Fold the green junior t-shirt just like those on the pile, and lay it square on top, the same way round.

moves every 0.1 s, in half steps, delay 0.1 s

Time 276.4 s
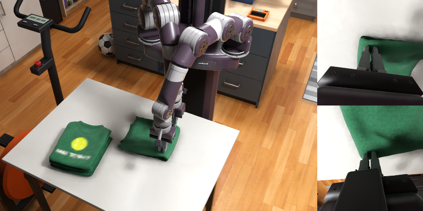C544 R513785510500600501407500537009e505663535 L499785477499600500407499537009e529673508

R506508499497500499500 L506506499
R507508501 L505506502
R505508502 L504508503
R503510501 L503510501
R502510499 L503510501
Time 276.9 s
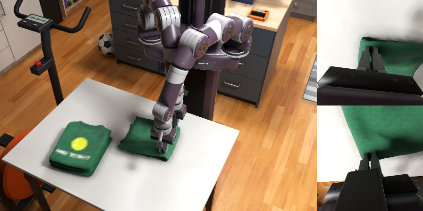C544 R514788510500600500407501537009e507665534 L500788476500600500407500537009e529675508

R501510502 L503508501
R501510502 L503508501
R503510501 L503508501
R503510501 L501510502
R501510502 L500510500
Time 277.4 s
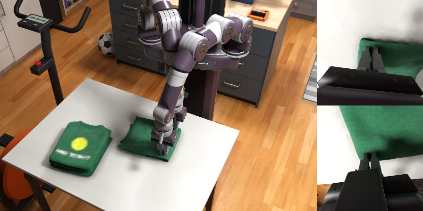C544 R515791509500600500407501537009e507668533 L501790476500600500407500537009e529677507

R501508502 L501510502
R501508502 L501510502
R501508502 L501508502
L501504502
hold
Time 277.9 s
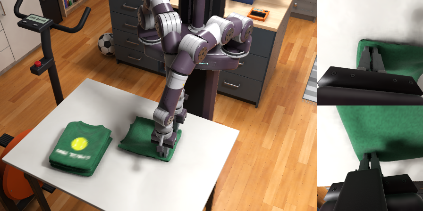C544 R515793509500600500407501537009e507670532 L501793476500600500407500537009e529680507

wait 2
R499500503 L501500502
R499502503 L501502502
R501502502
hold
R501500502 L501502502
hold
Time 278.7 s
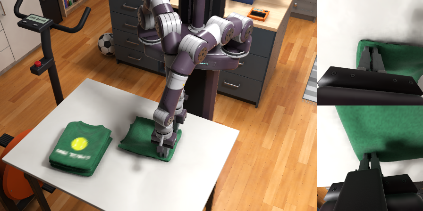C544 R515794509501600500407501537009e507671532 L501794476500600500407500537009e529680507

R500502500
R500502500
hold
hold
R499478503501502502500 L500480500
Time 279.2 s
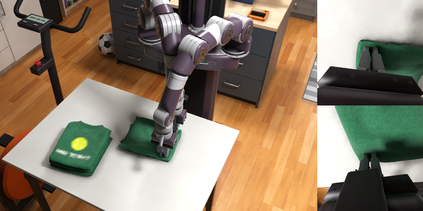C544 R515794509501600500407501537009e507671532 L501794476500600500407500537009e529680506

R499454503 L500458500
R501438502 L500440500
R501432502 L501432502
R501434502 L501434502502500499500
R501446502 L500444500
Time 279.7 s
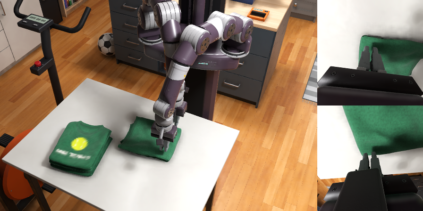C544 R515781509500600500407500538009e506661536 L501781476500600499407500537009e530671508

R501468502 L500468500
L501488502
L501498502
hold
B500499500
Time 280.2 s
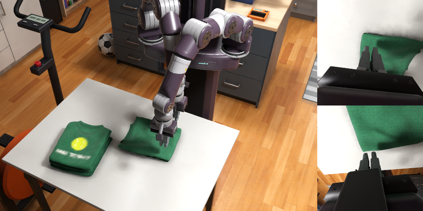C544 R515775509500600500407500538009e506655539 L501776476500600500407500537009e531666509

B500492497
B499478491
B498462485
B497451480
B496444478
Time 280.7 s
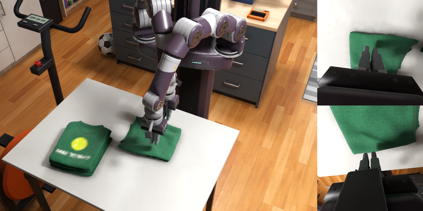C544 R502775514499600500408499540009e496655542 L487776481500600501408500540009e521666512

B496443477
B497448479
B498459483
B498472489
hold
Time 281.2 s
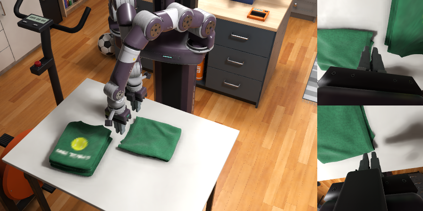C544 R470775527500600500412500547009e467655555 L453776495501600500411501546009e490666524

hold
hold
hold
hold
hold
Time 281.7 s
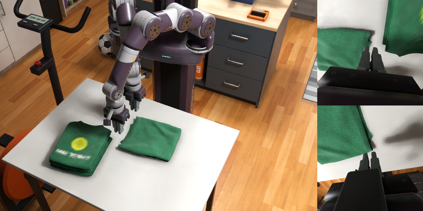C544 R470775527500600500412500547009e464655557 L453776495500600500412500547009e486666525

hold
hold
hold
R510502497499498498535 L510502497499498498535
R516506491498494497500 L519506494498494497500
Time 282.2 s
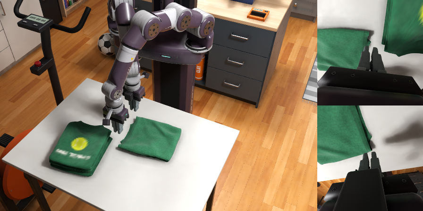C544 R470775527500600500412500547009e464655557 L453776495501600500411500547012e486666525

R523514487497490495500 L530512488497492495500
R526520485497490495500 L533518486497490495500
R525526488496488493500 L532524487497490495500
R522528490496490493500 L526528490495490496500
R515534494497494495500 L520534496495494496500
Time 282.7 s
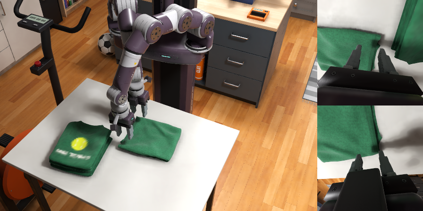C544 R476781523505600498408505539044e466660554 L460781491505600498408505539044e488668522

R510538497497498495500 L515538498497498495500
R506540499 L508540498
R502538499 L504538500
R500530500 L503530501
R501522502 L501522502
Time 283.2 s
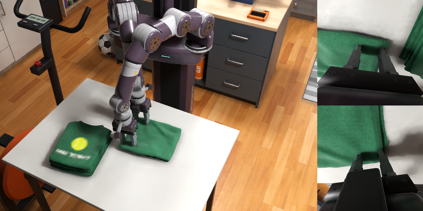C544 R478791522508600497408508537044e467669551 L463791490508600497408508537044e487676520

L499510503
hold
R499498503
hold
hold
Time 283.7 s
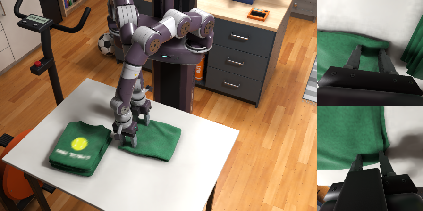C544 R478793522508600497408508537044e467672550 L463793491508600497408508537044e487679520

hold
R501500502 L501500502
R501502502 L501502502
R501504502 L501504502
R501504502
R501504502 L501502502
hold
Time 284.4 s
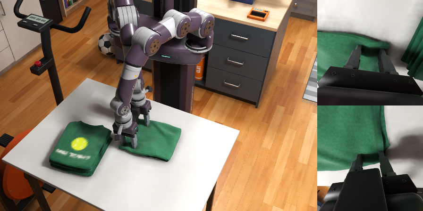C544 R478794522508600497408508537044e467673550 L463794491508600497408508537044e487680520

L501502502
R501500502
R501502502 L501502502
hold
R501502502 L501502502
hold
L501502502
R501502502
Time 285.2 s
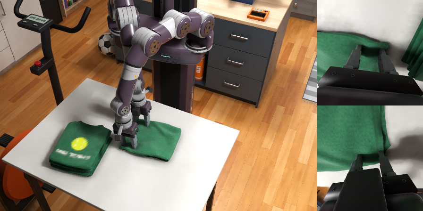C544 R478795522508600497408508537044e467673550 L463795491508600497408508537044e487680520

hold
L501502502
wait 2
L501504502
R501504502501500502500
R501504502502500503500
hold
R501502502501500502500
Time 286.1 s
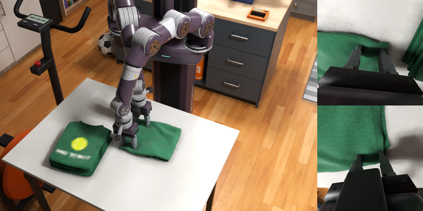C544 R478795522506600498407506537044e468673549 L463795490508600497408508537044e487680520

hold
R501504502
hold
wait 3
R501504502500500500492 L501504502500500500492
L501504502499500498500
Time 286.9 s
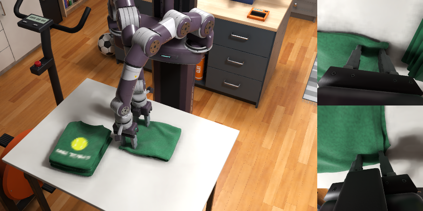C544 R478795522505600498407506537044e468673549 L463795490508600497408508537044e487681520

R501502502499500498492 L503504501499500498492
R501502502498500497500 L503504501500500496500
R501504502498500497492 L503504501500500496492
R501504502498500497500 L503504501498500497500
R501504502500500496492 L504504503498500497492
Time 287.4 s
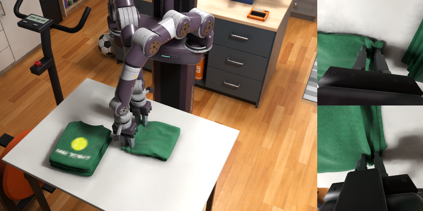C544 R478795522507600497408507537023e468673549 L463795490509599496408510537022e486681520

hold
R503502501499500498494 L504504503499500498494
L504506503
R503504501500500500496 L504506503502500499496
hold
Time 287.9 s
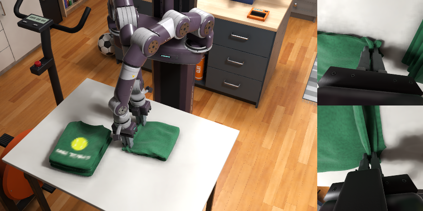C544 R478795522509600496408510537010e467674550 L463795490511599495408512537010e485681520

R501504502500500500497 L504506503500500500497
L504504503
hold
hold
L504506503502500499497
R501502502 L504504503
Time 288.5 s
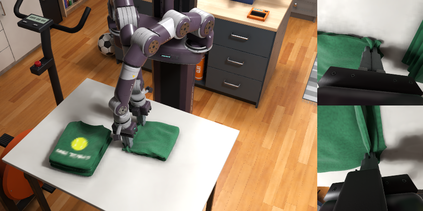C544 R478795522509600496408510537004e467674550 L463795490511599495408512537005e486681520

R501496502 L504496503
R501488502503500501500 L504488503
R502478503 L503480501500498500500
R503472501 L501474502
R503474501 L501474502
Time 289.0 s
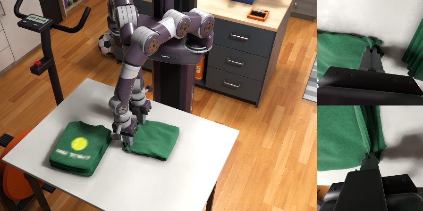C544 R478793522508600497408509537003e467671550 L463793490511599496408512537005e486679520

R501478502 L501478502501500502500
R501486502
L501494502
hold
hold
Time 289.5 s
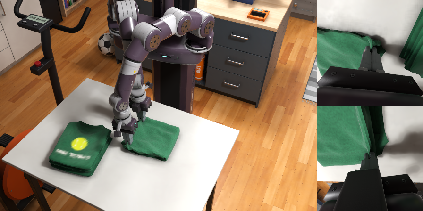C544 R479788522508600497408509537003e467668551 L463789490510599496408511537005e487675521

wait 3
R501500502 L500500500
R503506501501500502500 L502506499
R504512500 L506512499501500502500
R504518500501500502500 L506516499
R503520501499500503500 L503518501
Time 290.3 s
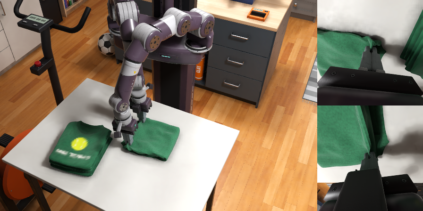C544 R479790522507600498408508537003e468669550 L464790490510599497408510537005e487676520

R501520502 L501518502
R501516502 L501516502
R501508502
hold
hold
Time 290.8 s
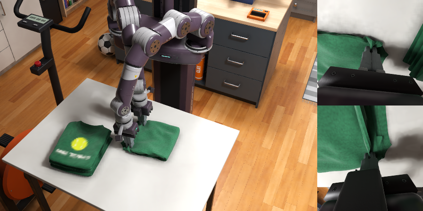C544 R479794522506600497407507537003e469673549 L464794490509600497408510537005e487680519

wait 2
L500502500
R499502503
L501500502
hold
R501500502
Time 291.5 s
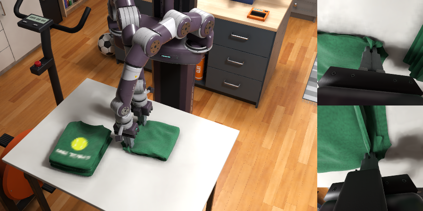C544 R479795522506600497407507537003e469673549 L464794490509600497408510537005e487680519

hold
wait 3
R501500502500500500540 L501500502501500502539
hold
hold
hold
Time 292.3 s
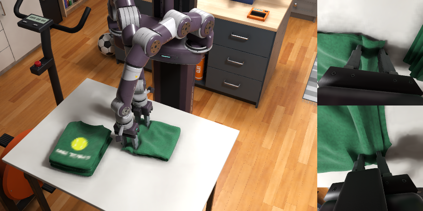C544 R479795522506600497407507537043e469673549 L464794490509600497407509537044e487680519

L498500501
hold
hold
R500500500 L501500502
R500502500
hold
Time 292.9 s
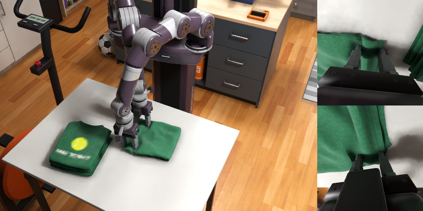C544 R479795522506600497407507537043e469673549 L464795490509600497407509537044e487680519

R501500502
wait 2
R501488502 L501488502497502499500
R499476503501500497500 L501476502
R497470502499500494500 L497468502498500497500
R493468504496500493500 L493468504496500493500
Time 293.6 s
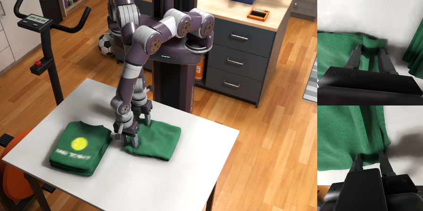C544 R479792522508600497408508537043e468671550 L464792490509600496408510537044e487678520

R484474509494500490500 L484474509494500490500
R476482514494500485500 L476482514494500485500
R476494514496500484500 L475494512495500487500
R481504511495500487500 L483504510496500489500
R490506506 L491506505
